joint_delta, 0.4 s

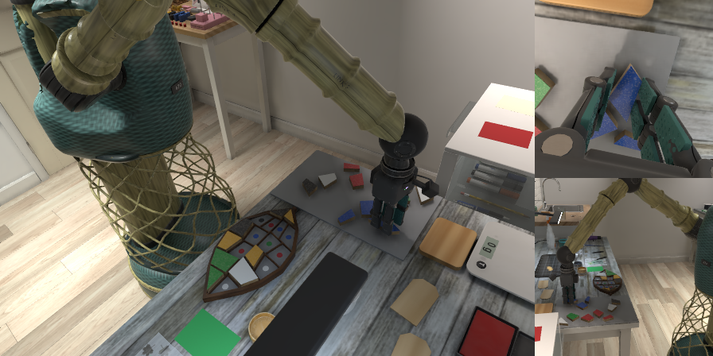R joints 126 8 9 83 -16 -45 39, 869 -225 43, 0 0 -100, -47 -88 0, 30. Torso joints 530. Camera 868 -811 668, -34 68 -65, 93 36 -10

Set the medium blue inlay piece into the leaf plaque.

R525515509522480492448494
